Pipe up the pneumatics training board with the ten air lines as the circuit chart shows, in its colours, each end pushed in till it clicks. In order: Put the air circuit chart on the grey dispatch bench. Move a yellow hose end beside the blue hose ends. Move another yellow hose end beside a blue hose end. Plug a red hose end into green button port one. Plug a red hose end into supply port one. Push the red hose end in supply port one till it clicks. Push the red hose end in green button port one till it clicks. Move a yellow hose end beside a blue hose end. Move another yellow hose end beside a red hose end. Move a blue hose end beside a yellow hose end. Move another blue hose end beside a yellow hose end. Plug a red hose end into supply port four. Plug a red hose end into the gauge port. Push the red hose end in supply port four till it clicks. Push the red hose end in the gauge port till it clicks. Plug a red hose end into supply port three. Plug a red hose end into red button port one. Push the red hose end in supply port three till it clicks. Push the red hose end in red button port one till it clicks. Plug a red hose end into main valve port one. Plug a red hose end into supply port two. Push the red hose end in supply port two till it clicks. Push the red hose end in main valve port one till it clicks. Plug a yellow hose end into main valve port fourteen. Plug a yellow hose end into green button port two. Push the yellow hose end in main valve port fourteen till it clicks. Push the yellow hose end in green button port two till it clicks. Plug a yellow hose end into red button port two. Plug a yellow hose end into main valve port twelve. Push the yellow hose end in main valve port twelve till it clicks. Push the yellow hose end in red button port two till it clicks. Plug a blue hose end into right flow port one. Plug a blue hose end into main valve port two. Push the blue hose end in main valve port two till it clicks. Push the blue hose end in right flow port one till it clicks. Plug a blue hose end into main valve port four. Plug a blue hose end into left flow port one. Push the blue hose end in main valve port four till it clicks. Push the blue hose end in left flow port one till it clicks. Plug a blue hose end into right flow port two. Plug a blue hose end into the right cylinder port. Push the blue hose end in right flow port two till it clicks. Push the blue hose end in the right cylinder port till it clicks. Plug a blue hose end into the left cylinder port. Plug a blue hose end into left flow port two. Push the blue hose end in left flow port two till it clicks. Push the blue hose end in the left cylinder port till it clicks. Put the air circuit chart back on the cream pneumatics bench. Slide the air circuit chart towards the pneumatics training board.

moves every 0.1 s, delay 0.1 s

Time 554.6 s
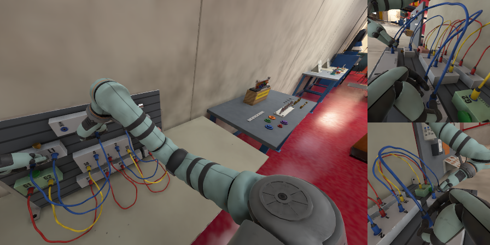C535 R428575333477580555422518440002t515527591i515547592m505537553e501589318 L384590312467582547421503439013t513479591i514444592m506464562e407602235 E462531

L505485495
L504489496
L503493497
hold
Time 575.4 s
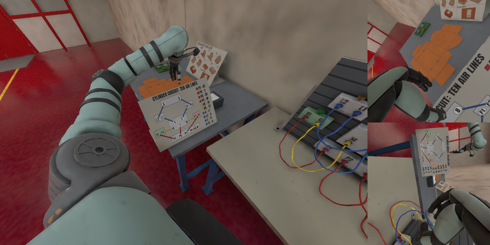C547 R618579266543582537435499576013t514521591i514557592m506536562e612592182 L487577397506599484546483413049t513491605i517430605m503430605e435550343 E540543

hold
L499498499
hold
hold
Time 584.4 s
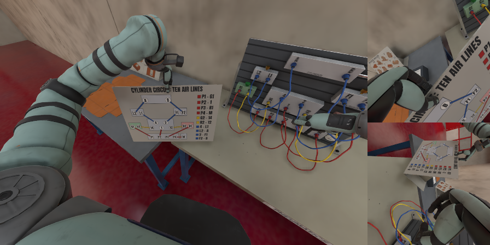C550 R594579310525582551411499545013t514521591i514557592m506536562e621592229 L484570351498598483488483402000t514468604i518457605m504458604e416553322 E517546

B500500464
B500499454
B500499445
B500499437
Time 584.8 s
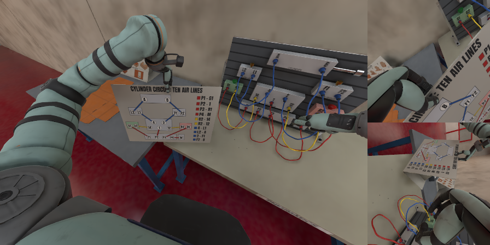C550 R594579310525582551411500545013t514521591i514557592m506536562e622592227 L484570351498598483488483402000t514468604i518457605m504458604e418552323 E517546

B500499431
B500499427
B500499424
B500499424
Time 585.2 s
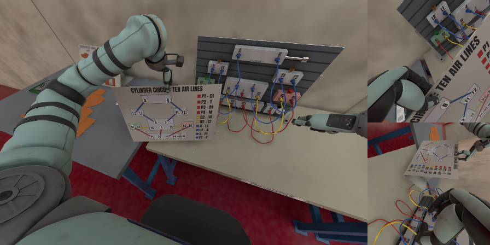C550 R594579310525582551411499545013t514521591i514557592m506536562e621592226 L484570351498598483489483402000t514468604i518457605m504458604e418552323 E517546

B500499424
B500499427
B499499431
B499499437
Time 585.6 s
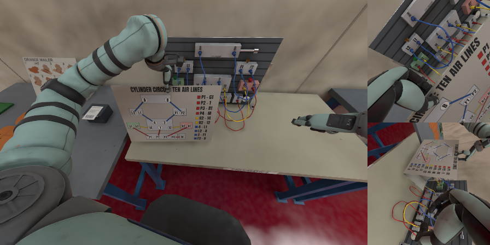C550 R594579310525582551411499545013t514521591i514557592m506536562e621592226 L484570351498598483489483402000t514468604i518457605m504458604e417552323 E517546

B500500445
B500500454
B500500463
B500500474
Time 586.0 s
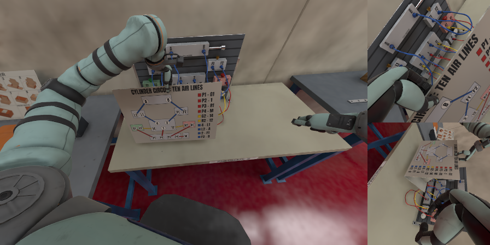C550 R594579310525582551410499545013t514521591i514557592m506536562e621592229 L484570351498598483489483402000t514467604i518457605m504458604e416553322 E517546

B500500486
hold
hold
Lt500483492i499509496
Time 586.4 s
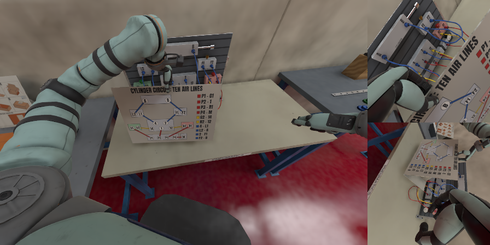C550 R594579310525582551411499545013t514521591i514557592m506536562e621592230 L484570351498598483489483402000t514467604i518457605m504458604e415552321 E517546

hold
hold
L503498503500499500500
L507498509500498500500
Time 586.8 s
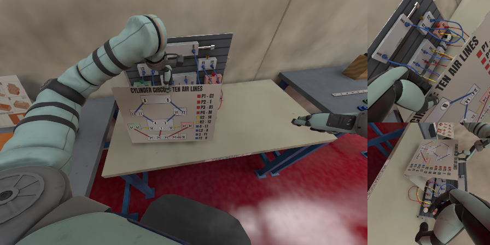C550 R594579310525582551411499545013t514521591i514557592m506536562e621592230 L484570351498598483489483402000t514467603i518456605m504458604e415553321 E517546

L512497517500497500500
L518497525500496500500
L522497530501495500500e534506510
L523498531501495500500e538507509
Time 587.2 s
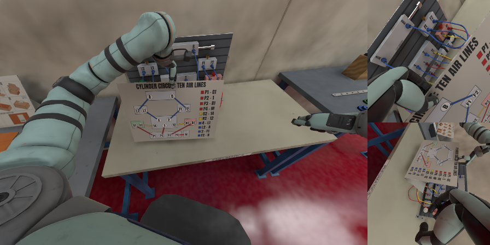C550 R594579310525582551411500545013t514521591i514557592m506536562e621592230 L491570361499598482494482402000t514467603i518456605m504458604e427553325 E517546

L520500529501495500500
L516503523501496500500
L511506515502497500500
L506510508
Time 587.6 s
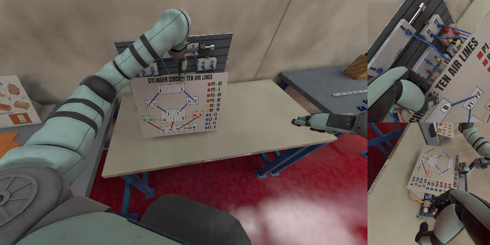C550 R594579310525582551411499545013t514521591i514557592m506536562e621592230 L498571372500598481500481402000t514467603i518456605m504458604e437554327 E517546

L501513503
L499514500
L499514500
L499514501
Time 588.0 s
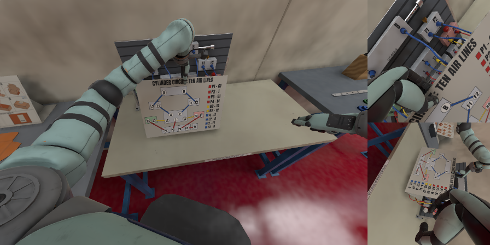C550 R594579310525582551411499545013t514521591i514557592m506536562e621592230 L500578374500598483502483402000t514467603i518456605m504458604e439560327 E517546

L499512504
L498509507
L498506511
L497504514
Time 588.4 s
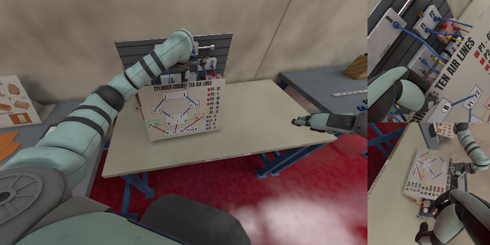C550 R594579310525582551411499545013t514521591i514557592m506536562e621592230 L500584377500598483502483402000t514467603i518456605m504458604e440562326 E517546

L497504514
L498505514
L498505514
L497505514
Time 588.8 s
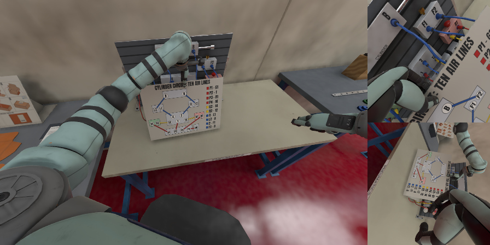C550 R594579310525582551411499545013t514521591i514557592m506536562e621592230 L500586383500598482502482402000t514467603i518456605m504458604e442563326 E517546

L497506513
L497507512
L498508511
L498508510
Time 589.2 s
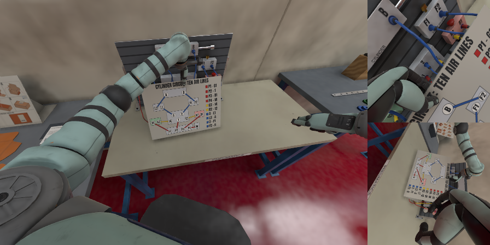C550 R594579310525582551411499545013t514521591i514557592m506536562e621592230 L499588390500598483502483402000t514467603i518456605m504458604e445562327 E517546

L499507508
L500507506
hold
hold
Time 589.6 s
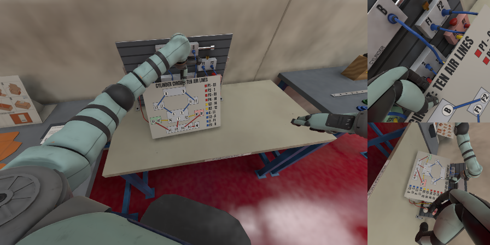C550 R595579311525582552411499545013t514521591i514557592m506536562e621592231 L499589394500599483501483401000t513468603i518457605m504459604e448562328 E517546

L500506501
hold
Lt501486495i499507497m500504498
Lt500495498i500503499m500502499
Lt500501500i500499500m500499500
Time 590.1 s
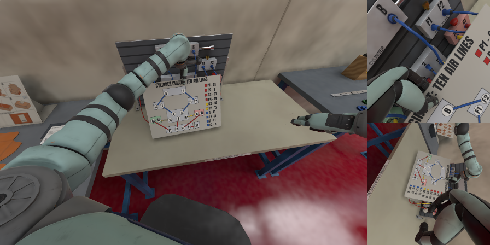C550 R595579311525582552411499545013t514521591i514557592m506536562e621592231 L499589394500599483502483401000t512468603i517456605m503459604e448561328 E517546

Lt500501500
L499504500t500501500i500498500m500498500
Lt501500500i500497500m500497500
Lt501503499i500493500m500493500
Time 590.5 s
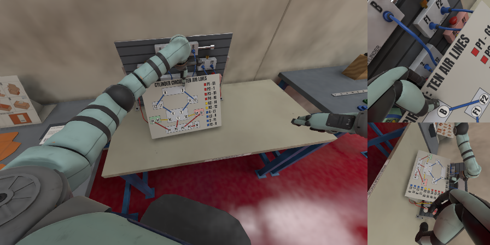C550 R594579310525582551411499545013t514521591i514557592m506536562e621592230 L499591393500599483501483402005t512473604i517455605m503457604e447562326 E517546

Lt501510500i500487501m500485501
Lt501518500i500483501m500481501
Lt500519500i500486501m500484501
Lt500515499
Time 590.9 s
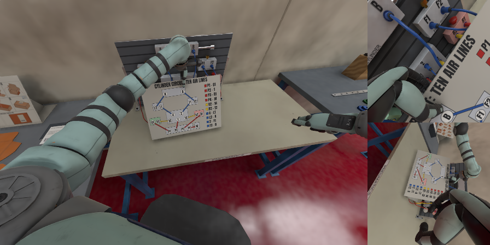C550 R594579310525582551411499545013t514521591i514557592m506536562e621592230 L499591393500599483502483401039t513490604i518438606m503438605e447562326 E517546

hold
hold
Lt500499501
Lt499496501
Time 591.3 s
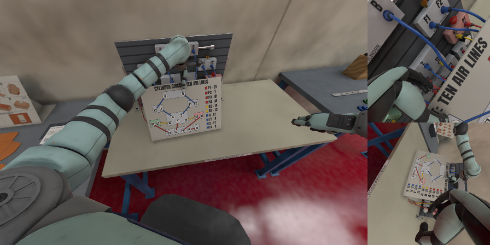C550 R594579310525582551411499545013t514521591i514557592m506536562e621592230 L499591393500599483502483401051t514498603i518435606m503435605e447562326 E517546

Lt499494501
Lt499492501
Lt499492501
L499498499t499491500
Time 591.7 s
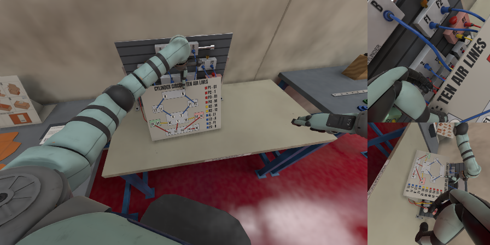C550 R594579310525582551411499545013t514521591i514557592m506536562e621592230 L499591393500599483502483401048t513495604i518435606m503435605e447562327 E517546

L499494500t499492500
L498490502t500492500
L498483504
L498477505
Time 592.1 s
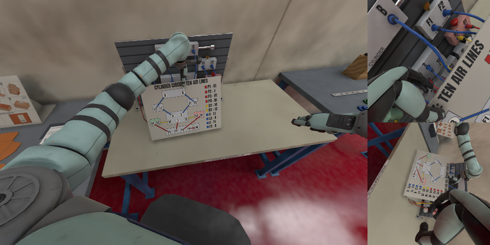C550 R594579310525582551411499545013t514521591i514557592m506536562e621592230 L499588394500598483502483402042t512489605i518435606m503435605e448561327 E517546

L499474506500500500500
L499475505
L499480503t500501500
L498486502500499500500t500501500
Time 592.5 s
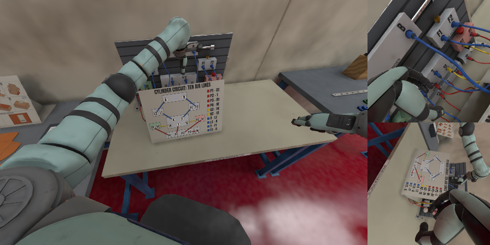C550 R594579310525582551411499545013t514521591i514557592m506536562e621592230 L498577397500598482502482402038t513486605i518435606m503435605e452552327 E517546

hold
L499497499
hold
hold
